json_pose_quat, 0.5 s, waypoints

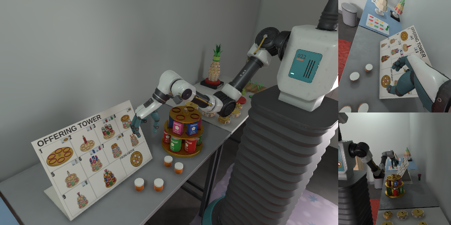R 566 -317 216, 0 2 -100, 96 -28 -1, 52, tips 15 13 124, 24 80 125, 6 81 125, -10 40 66, -21 39 59. Base. Camera 969 265 721, -57 -65 -50, -77 63 6
{"arm": {"position": [0.566, -0.317, 0.216], "rotation": [0.009, -0.799, -0.602, -0.005], "gripper": 0.052, "thumb": [0.015, 0.013, 0.124], "index": [0.024, 0.080, 0.125], "middle": [0.006, 0.081, 0.125], "ring": [-0.010, 0.040, 0.066], "little": [-0.021, 0.039, 0.059]}, "base": [0.000, 0.000, 0.000]}

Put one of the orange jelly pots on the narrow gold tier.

{"arm": {"position": [0.642, -0.254, 0.067], "rotation": [0.000, -0.630, -0.777, -0.001]}}
